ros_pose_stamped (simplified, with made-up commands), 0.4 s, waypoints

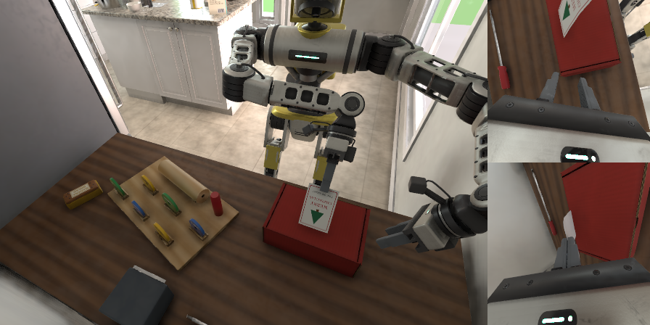R 467 140 1002, 70 -5 -71, -71 5 -71, 0. L 548 292 985, -3 -51 -86, -87 44 -24, 38. Base. Camera 914 131 1519, -64 -30 -71, -37 93 -6
right_pose: {position: {x: 0.4671, y: 0.1396, z: 1.0016}, orientation: {x: -0.631, y: 0.675, z: -0.278, w: 0.261}}
right_gripper: {position: 0.0000}
left_pose: {position: {x: 0.5484, y: 0.2916, z: 0.9845}, orientation: {x: 0.479, y: -0.836, z: 0.224, w: 0.145}}
left_gripper: {position: 0.0380}
base: {forward: 0.0000, left: 0.0000, turn_left: 0.000}

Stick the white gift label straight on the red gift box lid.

right_pose: {position: {x: 0.4638, y: 0.1423, z: 0.9676}, orientation: {x: -0.632, y: 0.675, z: -0.278, w: 0.261}}
left_pose: {position: {x: 0.5483, y: 0.2909, z: 0.9847}, orientation: {x: 0.480, y: -0.836, z: 0.223, w: 0.147}}
